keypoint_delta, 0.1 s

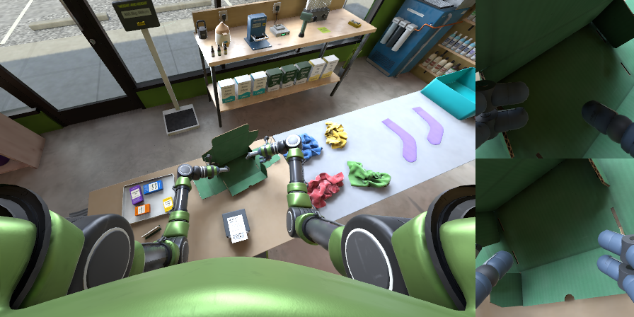R 95 788 449, -46 88 13, 89 44 13, 72, tips 0 -45 145, 12 45 146, -12 44 146. L -89 844 427, 45 70 56, 89 -35 -28, 40, tips 0 29 130, 12 -28 130, -12 -28 131. Base. Head 0 60. Camera 1735, 0 87 50, 100 0 0

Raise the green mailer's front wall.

R484514520548544494569497515t500500500i500500500m500500500 L500502501504498497497502500t500500500i500499501m500498501 B500500500
